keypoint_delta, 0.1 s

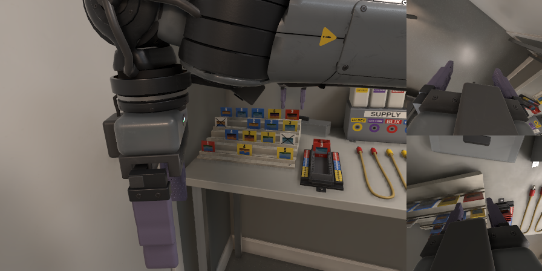R 321 254 985, 0 100 0, 93 0 -38, 56. L -48 176 240, 0 100 0, 2 0 100, 94. Base. Camera 397, -2 34 94, 100 6 0

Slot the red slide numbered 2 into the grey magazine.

R500502500
